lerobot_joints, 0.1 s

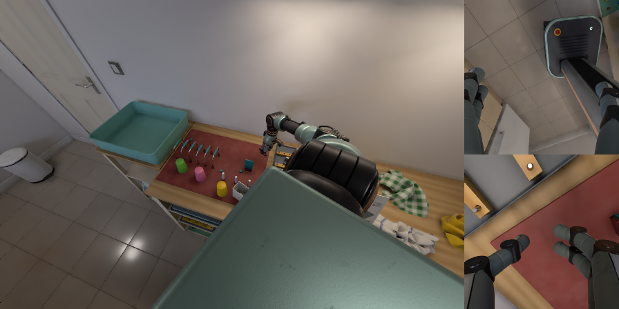R joints -5 59 60 65 -70 -109, 335 -671 950, -1 1 -100, 15 99 1, 28, tips 0 -23 146, 12 22 147, -12 22 147. L joints -50 14 133 12 -85 91, 150 259 947, -5 -4 -100, -16 -99 4, 126, tips 0 75 145, 12 -74 147, -12 -74 147. Torso joints 925. Base. Head -50 51. Camera 104 -62 1681, 40 -48 -78, -77 -64 0
{"right_j1.pos": -5.2, "right_j2.pos": 58.7, "right_j3.pos": 59.6, "right_j4.pos": 64.9, "right_j5.pos": -70.3, "right_j6.pos": -109.1, "right_grip.pos": 22, "right_thumb_x.pos": 0.0, "right_thumb_y.pos": -23.2, "right_thumb_z.pos": 145.8, "right_index_x.pos": 11.5, "right_index_y.pos": 21.7, "right_index_z.pos": 147.0, "right_middle_x.pos": -11.5, "right_middle_y.pos": 22.1, "right_middle_z.pos": 146.7, "left_j1.pos": -49.6, "left_j2.pos": 14.4, "left_j3.pos": 133.0, "left_j4.pos": 12.0, "left_j5.pos": -85.1, "left_j6.pos": 90.6, "left_grip.pos": 100, "left_thumb_x.pos": 0.0, "left_thumb_y.pos": 75.1, "left_thumb_z.pos": 145.4, "left_index_x.pos": 11.5, "left_index_y.pos": -74.1, "left_index_z.pos": 146.5, "left_middle_x.pos": -11.5, "left_middle_y.pos": -74.1, "left_middle_z.pos": 146.5, "t1.pos": 925.5, "forward.pos": 0.0, "left.pos": 0.0, "turn_left.pos": 0.0, "pan.pos": -50.4, "tilt.pos": 51.0}

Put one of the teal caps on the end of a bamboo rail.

{"right_j1.pos": -6.4, "right_j2.pos": 59.3, "right_j3.pos": 59.9, "right_j4.pos": 66.0, "right_j5.pos": -69.7, "right_j6.pos": -109.1, "right_grip.pos": 22, "right_thumb_x.pos": 0.0, "right_thumb_y.pos": -23.5, "right_thumb_z.pos": 145.8, "right_index_x.pos": 11.5, "right_index_y.pos": 21.6, "right_index_z.pos": 147.0, "right_middle_x.pos": -11.5, "right_middle_y.pos": 22.4, "right_middle_z.pos": 147.1, "left_j1.pos": -50.5, "left_j2.pos": 14.0, "left_j3.pos": 133.4, "left_j4.pos": 11.5, "left_j5.pos": -84.6, "left_j6.pos": 90.4, "left_grip.pos": 100, "left_thumb_x.pos": 0.0, "left_thumb_y.pos": 75.2, "left_thumb_z.pos": 145.4, "left_index_x.pos": 11.5, "left_index_y.pos": -74.1, "left_index_z.pos": 146.5, "left_middle_x.pos": -11.5, "left_middle_y.pos": -74.1, "left_middle_z.pos": 146.5, "t1.pos": 925.5, "forward.pos": 45.0, "left.pos": 13.5, "turn_left.pos": 3.8, "pan.pos": -50.3, "tilt.pos": 51.0}
